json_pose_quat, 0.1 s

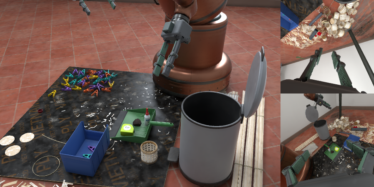R 570 -51 601, -7 84 -54, 100 9 1, 138. L 621 587 563, 66 39 -64, -18 91 36, 40. Camera 1107 1324 1055, -39 -73 -56, -87 50 -4
{"right": {"position": [0.570, -0.051, 0.601], "rotation": [0.353, -0.588, -0.650, -0.327], "gripper": 0.138}, "left": {"position": [0.621, 0.587, 0.563], "rotation": [0.369, -0.016, 0.906, 0.206], "gripper": 0.040}}

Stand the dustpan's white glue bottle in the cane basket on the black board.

{"right": {"position": [0.569, -0.051, 0.600], "rotation": [0.353, -0.588, -0.650, -0.328]}, "left": {"position": [0.641, 0.578, 0.548], "rotation": [0.289, 0.220, 0.890, 0.275]}}
